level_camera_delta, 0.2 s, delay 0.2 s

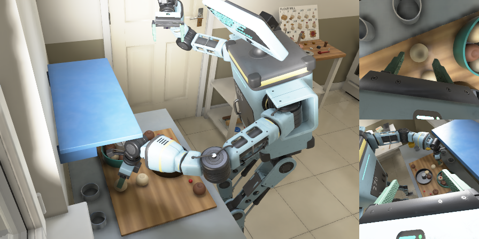R -13 531 1288, 10 57 -82, -99 -1 -13, 110. L -171 974 871, -29 95 6, 20 0 98, 71. Base. Camera 1052, 4 60 80, 100 -6 0

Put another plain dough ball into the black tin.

R500500500 L496512501500499501500 B500500500
